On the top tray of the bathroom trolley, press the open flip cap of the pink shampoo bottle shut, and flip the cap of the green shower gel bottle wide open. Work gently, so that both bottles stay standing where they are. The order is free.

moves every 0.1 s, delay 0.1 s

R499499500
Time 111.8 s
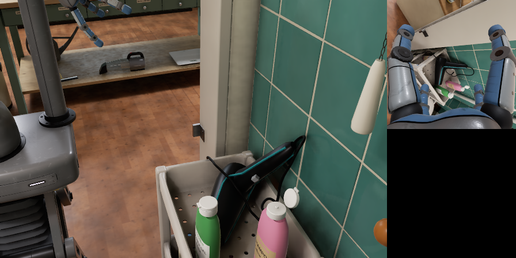C533 R456561458574560530555471421126t500427623i572500623m500572623r428500623e351531415

Rt500506503i497500501m500497501r503500501
Rt500526508i483500506m500483506r517500506
Rt500554507i465500509m500465509r535500509
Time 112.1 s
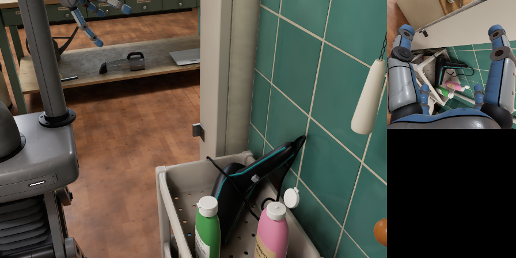C533 R456561458574560530555472421126t500428624i572500623m500572623r428500623e351531415

Rt500574494i454500507m500454507r546500507
Rt500571480i458500502m500458502r542500502
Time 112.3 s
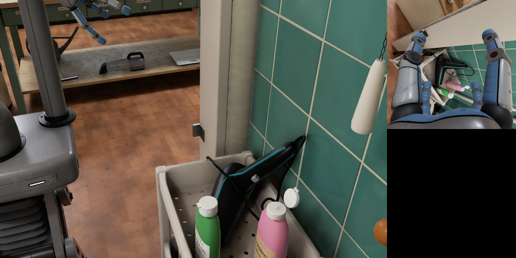C533 R456561458574560530555472421094t500452631i559500628m500559628r441500628e351531415

Ri472500499m500472499r528500499
Rt500521487i490500499m500490499r510500499
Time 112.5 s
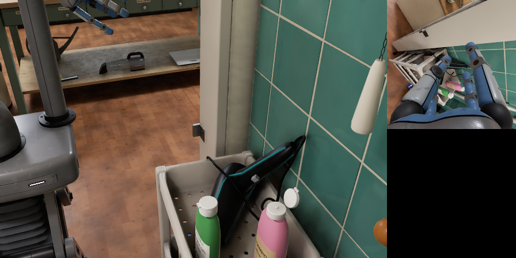C533 R456561458574560530555472421017t500501625i532500632m500532632r468500632e351531415

Ri497500499m500498499r503500499
Rt500499500i496500493m500492493r504500493
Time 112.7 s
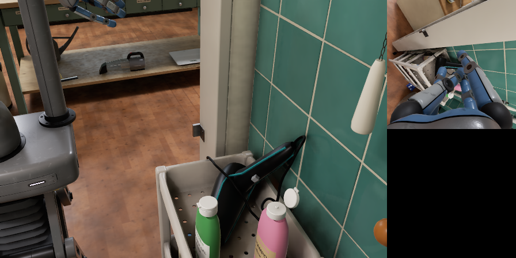C533 R456561458574560530555472421000t500518615i520500631m500524632r480500631e351531415

Rt500492504i493500479m500491477r507500479
Rt500485508i499500465m500494464r501500465
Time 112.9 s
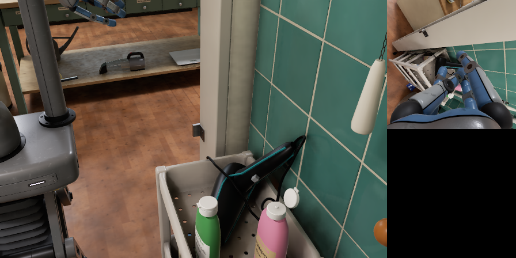C533 R456561458574560530555472421000t500518615i518500630m500523631r482500630e351531415

Rt500485508i504500469m500498465r496500469
Rt500486507i508500480m500497476r492500480
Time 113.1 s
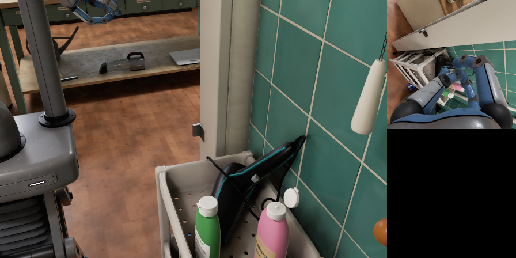C533 R456561458574560530555472421000t500516615i511500612m500523619r489500612e351531415

Rt500496501m500502489
Rt500496501i504500496m500502496r496500496
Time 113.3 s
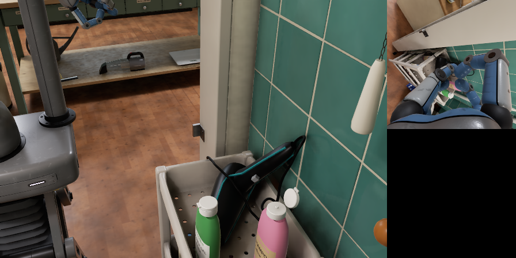C533 R456561458574560530555472421000t500504622i516500594m500518595r484500594e351531415

hold
R504502494500501500500i501500499r499500499
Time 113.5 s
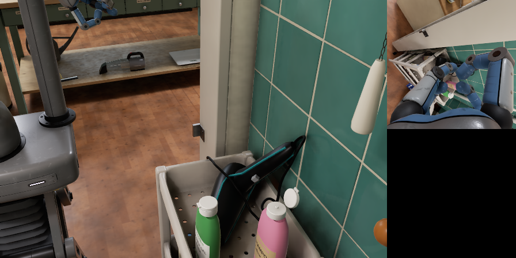C533 R456561458574560530555472421003t500503622i518500592m500519592r482500592e351531415

R512506486500503500500
R520510478499505501500
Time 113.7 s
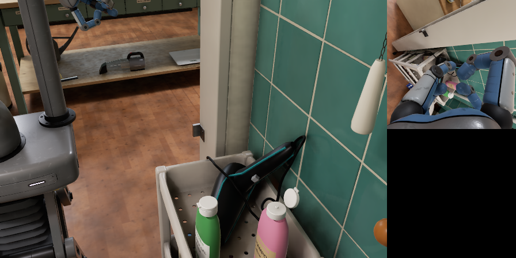C533 R457561457574560529555472421006t500500623i519500591m500519591r481500591e351531417

R527514471498507501500
R531516467498507501500
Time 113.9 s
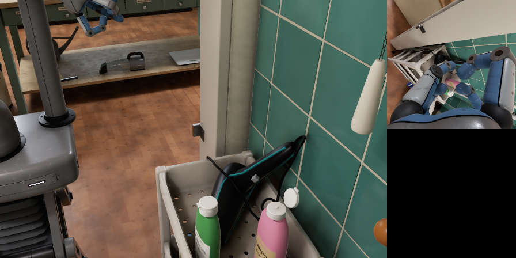C533 R462564452575561526552472419006t500500623i519500591m500519591r481500591e353529422

R532516466499507502500
R532516465499508502500
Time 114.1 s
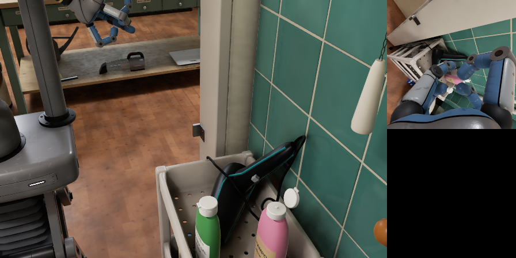C533 R469568445575562522548471417006t500500623i519500591m500519591r481500591e358526427

R531516465498508501500
R531517465498508501500
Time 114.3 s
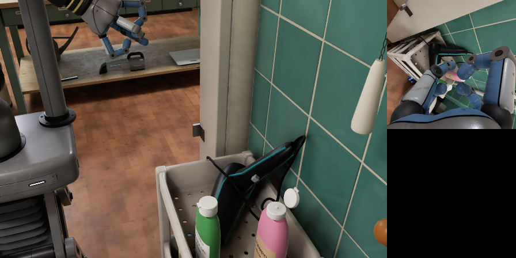C533 R476571438575564517544472415006t500500623i519500591m500519591r481500591e366524430

R531516466498508501500
R531516466498508501500
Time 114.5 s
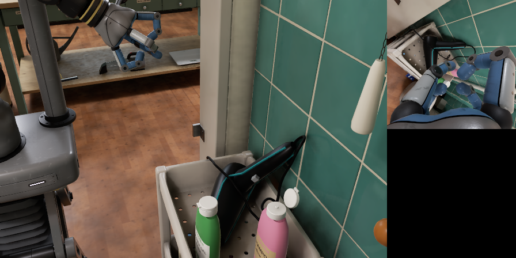C533 R483575430575565512539471413006t500500623i519500591m500519591r481500591e374522430

R531516466498508501500
R531516466498508501500
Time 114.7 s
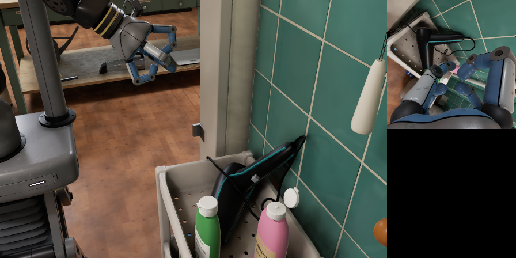C533 R490579422575566507534470411006t500500623i519500591m500519591r481500591e383521430

R532516466498508501500
R532516467498508501500
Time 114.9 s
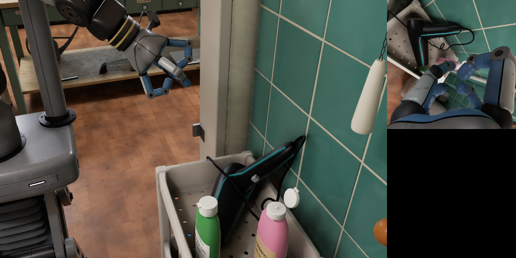C533 R498583414574567502529470409006t500500623i519500591m500519591r481500591e392521428

R531516467498508501500
R531516467498508501500
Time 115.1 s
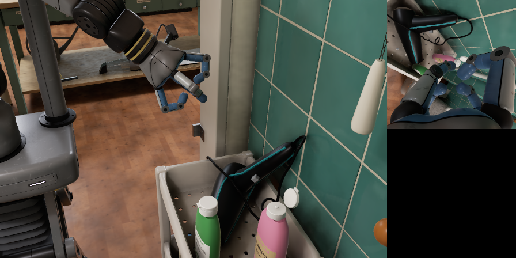C533 R505587407573568496525469408006t500500623i519500591m500519591r481500591e401523425

R532516467498507501500
R532516467498507501500
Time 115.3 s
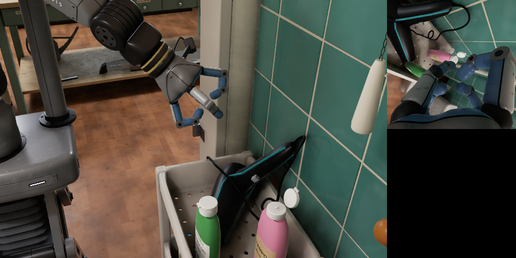C533 R512591399572569491520468407006t500500623i519500591m500519591r481500591e410526422

R532515467498508501500
R531514469498508501500
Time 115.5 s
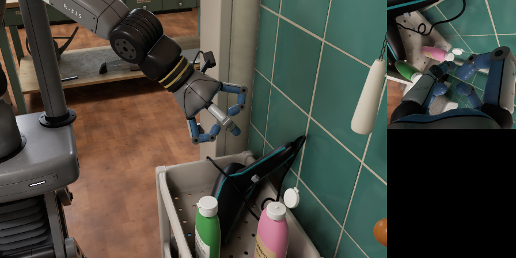C533 R519595391570570487515467407006t500500623i519500591m500519591r481500591e418530418

R530514470498507500500
R524512476498506500500
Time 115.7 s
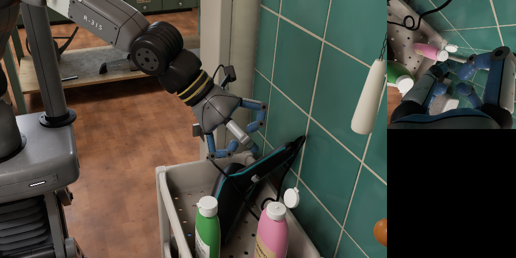C533 R526599383568571482510466406006t500500623i519500591m500519591r481500591e426536415

R517508483499505500500
R510503491
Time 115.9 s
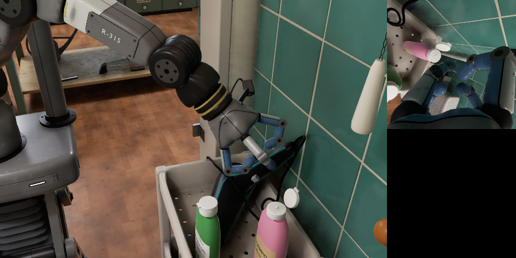C533 R532602377567571478506465406006t500500623i519500591m500519591r481500591e432542412

R503500497
hold
